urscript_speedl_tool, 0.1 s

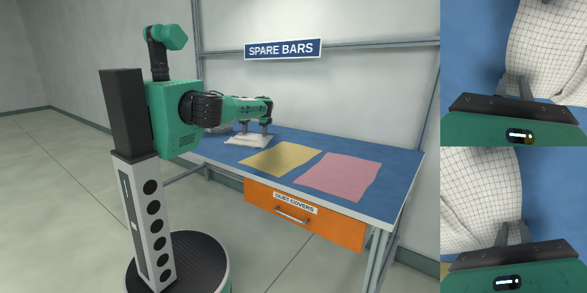R 276 519 1544, 0 100 1, 46 -1 89, 24. L 150 519 1613, 0 100 0, -44 0 -90, 24. Base. Camera 1332, -2 36 93, 100 5 0

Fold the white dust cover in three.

speedl(in_tool([0.003, -0.012, 0.000, 0.00, 0.00, 0.00]), a=5) # right
rq_move(209) # right
speedl(in_tool([0.002, 0.008, 0.000, -0.03, 0.00, -0.01]), a=5) # left
rq_move(208) # left
set_base([0.000, 0.000, 0.00])
